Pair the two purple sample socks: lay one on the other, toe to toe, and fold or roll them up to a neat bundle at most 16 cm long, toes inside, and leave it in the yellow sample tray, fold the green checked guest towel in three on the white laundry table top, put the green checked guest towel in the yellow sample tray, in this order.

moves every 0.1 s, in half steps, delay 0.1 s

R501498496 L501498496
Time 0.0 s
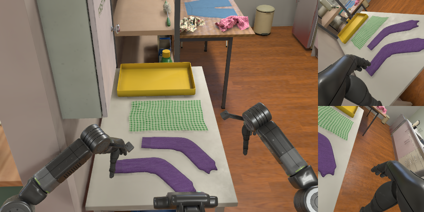C535 R579714492500600500527500596096t515488623i521606624m504606625r487607622l472604602e611706413 L459719471500600500473500404096t515512623i521394624m504394625r487393622l472396602e395701402

B500499501
B501496504
B502492508
B504488512
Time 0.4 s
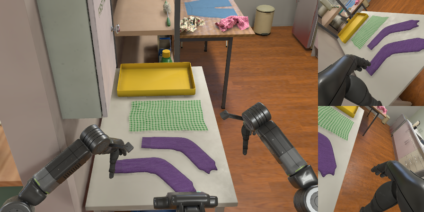C535 R578714493500600500526500597096t515488623i521606624m504606625r487607622l472604602e612706414 L459719470500600500474500403096t515512623i521394624m504394625r487393622l472396602e396701401

B505484515
L504496499 B506481519
R502498499 B507477523
B508473527
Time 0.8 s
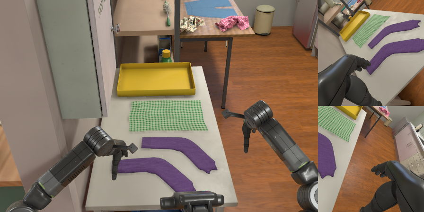C535 R579714497500600500520500598096t515488623i521606624m504606625r487607622l472604602e617706420 L462719467500600500480500402096t515512623i521394624m504394625r487393622l472396602e403701395

B509469530
B510466534
B512462538
B513459541
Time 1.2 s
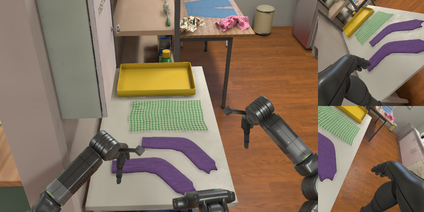C535 R580713504500600500510500600096t515488623i521606624m504606625r487607622l472604602e625706431 L466719462500600500490500400096t515512623i521394624m504394625r487393622l472396602e414701385

B514456544
B516452548
B517450551
B518447554
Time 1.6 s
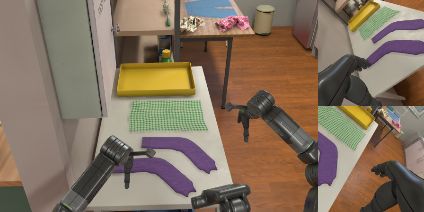C535 R579713513500600500498500600096t515488623i521606624m504606625r487607622l472604602e634706448 L471719457500600500502500400096t515512623i521394624m504394625r487393622l472396602e431701373

B518444556
B519441559
B520439561
B521437563
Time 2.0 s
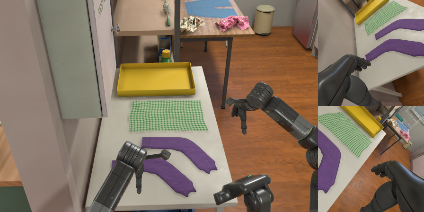C535 R576713526500600500478500598096t515488623i521606624m504606625r487607622l472604602e642706469 L481719451500600500522500402096t515512623i521394624m504394625r487393622l472396602e454701362

B522435565
B523434566
B524432569
B524430571
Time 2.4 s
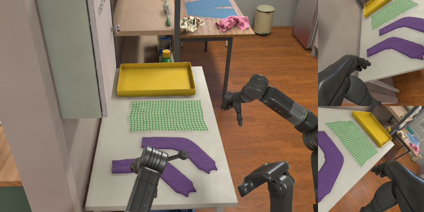C535 R571714539500600500460500592096t515488623i521606624m504606625r487607622l472604602e646706496 L492719447500600500540500408096t515512623i521394624m504394625r487393622l472396602e483701354

B525428573
B525428573
B526427574
B526426574
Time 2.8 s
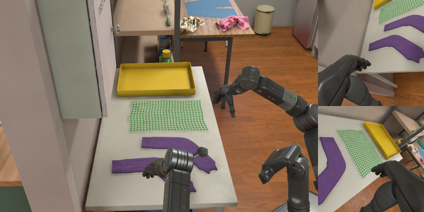C535 R564714550500600500443500582096t515488623i521606624m504606625r487607622l472604602e645706525 L504719444500600500557500418096t515512623i521394624m504394625r487393622l472396602e515701352

B526425575
B526426575
B527426576
B526426575
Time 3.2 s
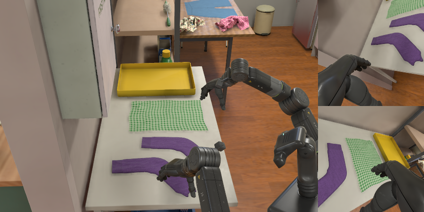C535 R553713561500600500427500568096t515488623i521606624m504606625r487607622l472604602e637706554 L517719445500600500573500432096t515512623i521394624m504394625r487393622l472396602e549701357

B526426574
B526426575
B526427575
B525427574
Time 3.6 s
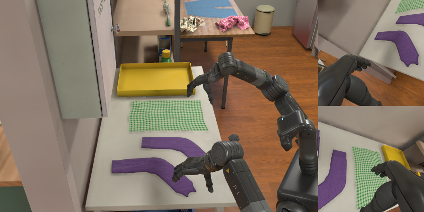C535 R537714570500600500412500548096t515488623i521606624m504606625r487607622l472604602e623706581 L531719448500600500588500452096t515512623i521394624m504394625r487393622l472396602e580701369

B524429571
B524430570
B524432569
B523434567
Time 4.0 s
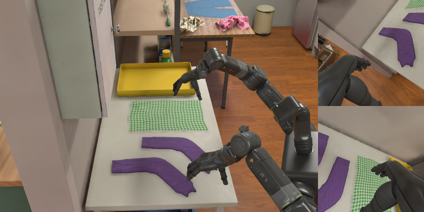C535 R525714574500600500405500532096t515488623i521606624m504606625r487607622l472604602e605706603 L541719453500600500595500468096t515512623i521394624m504394625r487393622l472396602e606701387

B522436565
B521437563
B520439561
B520441559
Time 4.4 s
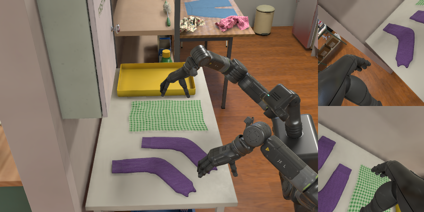C535 R512714576500600500401500514096t515488623i521606624m504606625r487607622l472604602e585706619 L550719460500600500599500486096t515512623i521394624m504394625r487393622l472396602e627701407

B519444557
B518447553
B516450550
B515452548
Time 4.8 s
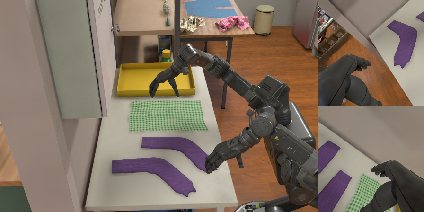C535 R499714575500600500400500496096t515488623i521606624m504606625r487607622l472604602e566706630 L557719468500600500600500504096t515512623i521394624m504394625r487393622l472396602e641701427

B514456544
B513459541
B512462538
B511465535
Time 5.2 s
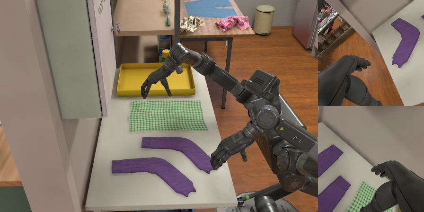C535 R492714574500600500401500485096t515488623i521606624m504606625r487607622l472604602e550706636 L560719473500600500599500515096t515512623i521394624m504394625r487393622l472396602e649701443

B510469531
B508473527
B507477523
B506481519
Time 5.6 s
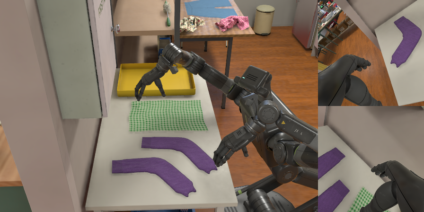C535 R486714572500600500403500477096t515488623i521606624m504606625r487607622l472604602e539706639 L563719478500600500597500523096t515512623i521394624m504394625r487393622l472396602e654701455

B505484516
B503488512
B502492508
B501496504
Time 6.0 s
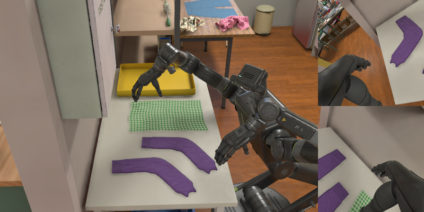C535 R484714571500600500404500474096t515488623i521606624m504606625r487607622l472604602e534706640 L564719480500600500596500526096t515512623i521394624m504394625r487393622l472396602e656701461

hold
hold
R502508499500502500500t500503501i500497501m500497500r500497500l500498501 L499506514500498500500t500497501i500503501m500503500r500503500l500502501
R501522496500506500500t500508501i500492501m500491500r500491500l500494503 L492518531t500492501i500508501m500509500r500509500l500506503
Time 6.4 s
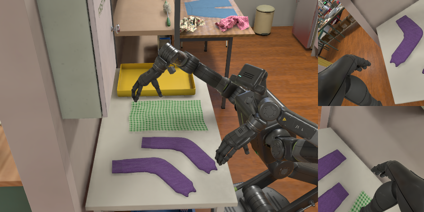C535 R484715570500600500403500474096t515490624i521604625m504604625r488604622l472603603e534706640 L564720481500600500596500527096t515510624i521396625m504396625r487395622l472397603e656701461

R500540494500510500500t500512501i500489501m500488500r500488500l500492504 L482534553500494500500t500488501i500511501m500512500r500512500l500508504
R498556491500512500500t500512500i500488500m500488500r500488500 L476548572500492500500t500488500i500512500m500512500r500512500
R501568488500514500500t500511500i500489500m500488500r500488500l501495502 L472556586500490502500t500489500i500511500m500511500r500511500l501505502
R501572486500516502500t500504500i500499500m500498500r500494500l501494503 L471560592500490502500i500503500m500502500r500506500l501507503
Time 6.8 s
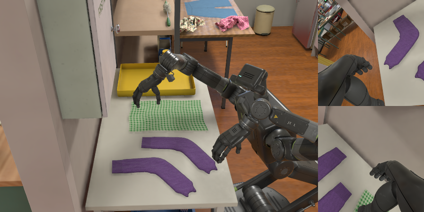C535 R484725568500600501402500481072t515503624i521590626m504590625r488590622l472595607e532710640 L559728493500600500595500532072t515497624i521410626m504410625r488409622l472405607e652694466

R500570485500518502500t500509500i500496500m500497500r500494500l500491503 L471562592500490502500t500497500i500501500m500501500r500501500l500507503e447456532
R500570484500518500500t500503500i500498500m500498500r500498500l500492502 L473564592500490500500t500496500i500501500m500501500r500502500e423466518
R500572484500516500500t500504500i500496500m500495500r500497500 L471562590500490500500t500486500i500507500m500505500e406474513
R500572484500516502500i500499500m500499500 L470560587502490500500t500499500i500499500m500501500e396476519
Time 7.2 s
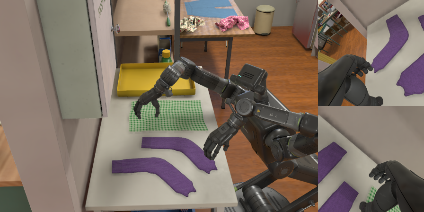C535 R483739565500600500400500493062t515509624i521586626m504587625r488585622l473586609e529715639 L553741511500600499592500538061t515489625i521414626m504412625r488413622l472411609e639686472

R501572486500516502500t500513499i500494500m500497500 L472562586501492502500t500504500i500500499m500502500l500499500e389484522
R501570486500514500500t500501500i500499500 L476562580501492502500i500499500e380498517
R502568490500510500500t500504500i500497500m500497500 L482562562501494502500m500501500e381522499
R502562492500508500500t500494500i500501500m500499500 L488558540502494500500e391544483
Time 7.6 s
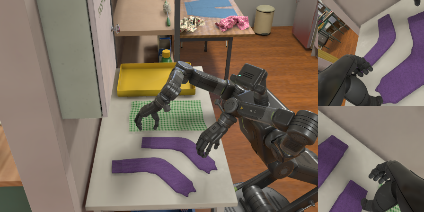C535 R483754562499600500400499503054t515514624i521583626m504584625r488584622l473585609e526721637 L548754526499600499590501543064t515492625i521414625m504414625r488413622l472411609e616685475

R501546496 L496544517e425544479
R502528499 L500530506e456530485
R503510503 L504512501
R503504503 L504504501
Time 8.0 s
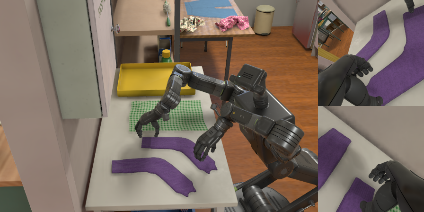C535 R483761561499600500400499505058t515511624i521584626m504583625r488584622l473585609e525724637 L547761529499600500590501544064t515493625i521414626m504414625r488413622l472411609e605691472

hold
hold
hold
R502496500
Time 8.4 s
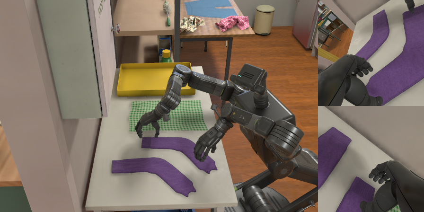C535 R483762562499600501400499505058t515511624i521584626m504583625r488584622l473585609e525724637 L547762529499600500590501544064t515493625i521414626m504414625r488413622l472411609e605692472

hold
R504492501 L504496501
hold
L502496500
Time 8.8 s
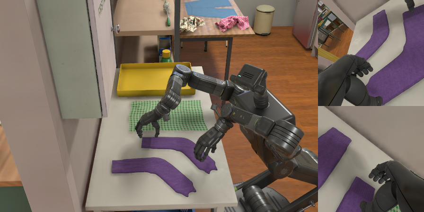C535 R483761561499600500400499505058t515511624i521584626m504583625r488584622l473585609e525724637 L547761529499600500590501544064t515493625i521414626m504414625r488413622l472411609e605691472

hold
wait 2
R502514500t500505500i500496500m500495500r500496500l500496500 L501514502t500496500i500504500m500505500r500504500l500502500
R500532500t500506500r500495500 L500530502500502500500r500505500l500503500e474516496
R498544500498500500500i500495500m500495500r500495500l500496500 L498544501t500496500i500504500m500505500r500505500l500502499e463528491
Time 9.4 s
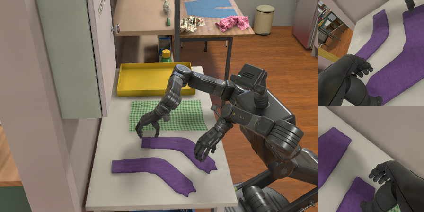C535 R483765561499600501400499505050t515515624i521580626m504579625r488580622l473582609e525725638 L547765529499600500590501544057t515489625i521417626m504418625r488417622l473416611e604692472

R498544500t500504500i500495500m500495500r500495500l500496500 L498544500t500496500i500505500m500505500r500505500e462534488
R502536500t500504500i500495500m500495500r500495500l500496500 L500536500t500496500m500505500r500505500e469528492
R504524501i500494500m500495500r500495500l500496500 L501524502t500496500i500505500m500505500r500505500l500503499e477520494
R506512501t500503500i500494500m500495500r500495500l500496500 L503510503t500496500i500505500m500505500r500505500l500506500e486512497
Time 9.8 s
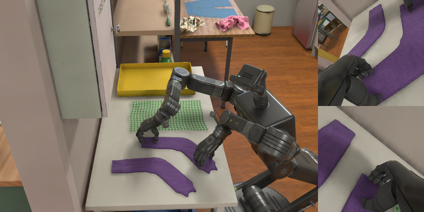C535 R483772561499600499400499505040t515519624i521574626m504573625r488574622l472577609e524729638 L546772529499600500590501544047t515485625i521423626m504424625r488423622l473418609e597698470

R506504501t500504500i500494500m500495500r500495500l500496500 Lt500496500i500506500m500505500r500505500l500506500
R506504501i500494500m500495500r500495500l500496500 Lt500496500i500506500m500505500r500505500l500506500
Rt500504500i500494500m500495500r500495500l500496500 Lt500496500i500506500m500505500r500505500l500506500
R506504501t500504500i500494500m500495500r500495500l500495500 Lt500495500i500506500m500505500r500505500l500506500
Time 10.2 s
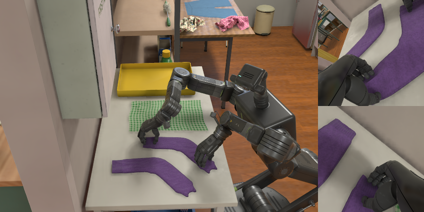C535 R484772561499600499400499505031t515522624i521568626m504567625r488568622l472572609e524729638 L547772529499600500590501544038t515482625i521429626m504430625r488429622l473425609e597698470

R506504501t500504500i500493500m500495500r500495500l500495500 Lt500495500i500506500m500505500r500505500l500506500
R508504500t500504500i500493500m500495500r500495500l500495500 Lt500495500i500506500m500505500r500505500l500505500
Rt500504500i500493499m500495500r500495500l500494500 Lt500494500i500507500m500505500r500505500l500505500
R508504500t500505500i500493499m500495500r500495500l500494500 Lt500494500i500507500m500505500r500505500l500505500
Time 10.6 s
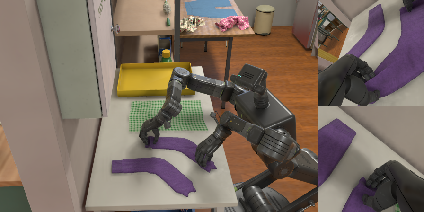C535 R485772561499600499400499505018t515527624i521558625m504560625r488561622l472564610e524729639 L546772529499600500590501544024t515476625i521437626m504437625r488436622l472432609e597698470

Rt500505500i500494500m500495500r500495500l500494500 Lt500494500i500507500m500505500r500505500l500505500
R508504502t500505500m500496500r500495500l500494500 Lt500494500i500507500m500505500r500505500l500505500
R506504501t500505500i500495500m500496500r500494500l500494500 Lt500494499i500507499m500505500r500505500l500505500
R508504502t500505500i500494499m500496500r500494500l500494500 Lt500494499i500508499m500505500r500505500l500505500
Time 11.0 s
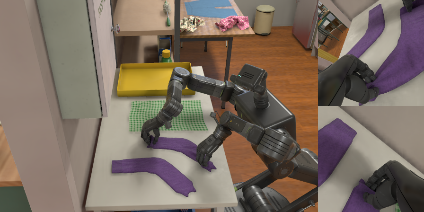C535 R486772561499600499400499505008t515531624i521553626m504555625r488556622l472557610e524729639 L546772529499600500590501544012t515470625i521444626m504442625r488442622l472438609e597698470

R508504502t500506500i500494499m500496500r500494500l501494500 Lt500494500i500507499m500505500r500505500l500505500
R508504502t500506500i500495499m500496500r500494500l501494500 Lm500505500r500505500l500505500
R506504501t500506500m500496501l501495500 Lt500495500i500505499m500505500r500505500l500505500
R506504501i500498499m500495500 Lt500494500m500505500r500506500l500505500
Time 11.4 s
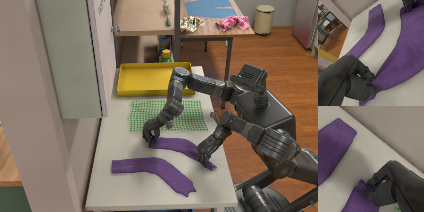C535 R486771561499600499400499505001t515535625i521551626m504551626r488548622l473550610e524729639 L547772529499600500590501544002t515466625i521449626m504449625r488448622l472444609e597698470

R506506500t500508498i499495498m500499499 Lt500493500m500505500r500505500l501505500
R506506501t501520493i499488495m500496497 Lt501491497i499505498m500502499l501505500
Rt503530487i498483493m500493496 L502504499t502479492i498512495m500506497
Rt504533486i497482492m501492496 Lt504469486i498517492m501509495l500502500
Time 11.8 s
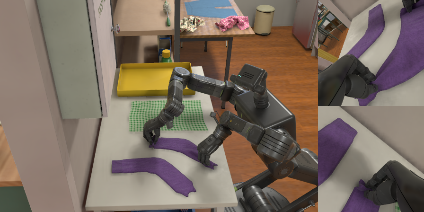C535 R487772561499600499400499505000t515536625i522549625m504549625r488548622l473549610e524729639 L546772529499600500590501544000t514464625i521450626m504451626r488453622l473450609e597698470

Lt504467485i498519491
hold
hold
R499494496t503531486 L499492498t504468486e496512491
R496480491 L494478492e499520481
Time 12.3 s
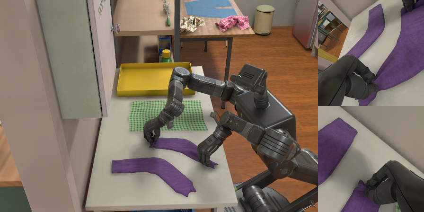C535 R487771561499600499400499505000t515537625i523549625m505549625r488548622l473549610e524729639 L547771529499600500590501544000t515463625i522450626m506451626r488453622l472451609e597699469

R488458481501500502500 L487458484e511514480
R482442473500498506500 L483444477500498500500e521504483
R476444465500494515500 L476444473500494500500
R468456463499490520500 L471456474500492500500
